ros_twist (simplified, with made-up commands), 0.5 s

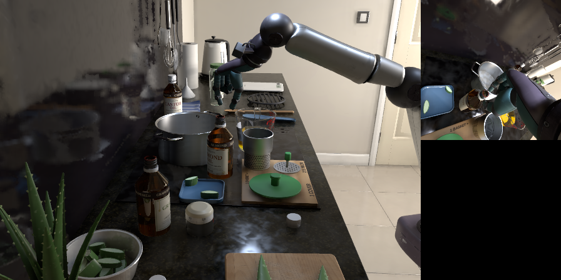R 635 -211 225, 5 -10 -99, 59 -80 11, 14, tips 15 26 124, 15 66 126, 6 44 75, -9 40 66, -22 39 60. Base. Camera 900 782 520, -20 -91 -37, -98 22 0

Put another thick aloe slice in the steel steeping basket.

twist: {linear: {x: 0.110, y: 0.044, z: -0.165}, angular: {x: -0.08, y: -0.07, z: -0.39}}
gripper: {position: 0.014}
thumb: {thumb_x: 0.000, thumb_y: 0.000, thumb_z: 0.000}
index: {index_x: 0.000, index_y: 0.000, index_z: 0.000}
middle: {middle_x: 0.000, middle_y: 0.000, middle_z: 0.000}
ring: {ring_x: 0.000, ring_y: 0.000, ring_z: 0.000}
little: {little_x: 0.000, little_y: 0.000, little_z: 0.000}
cmd_vel: {linear: {x: 0.000, y: 0.000}, angular: {z: 0.000}}
